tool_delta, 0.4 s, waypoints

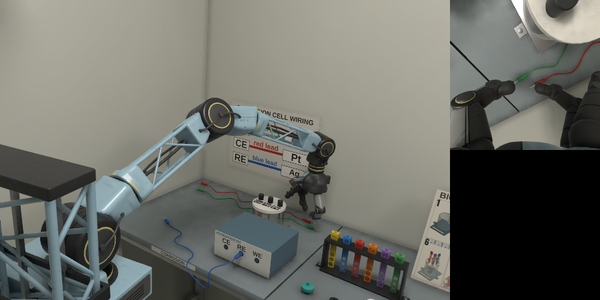R 355 728 1482, -3 100 5, -31 -6 95, 35, tips 0 -30 158, 30 125 157, 0 29 160, -30 125 157. Base. Camera 1597, 2 31 95, 100 -5 0

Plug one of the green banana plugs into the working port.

R489504526499499500501i500500500m500500500r500500500 B500500500
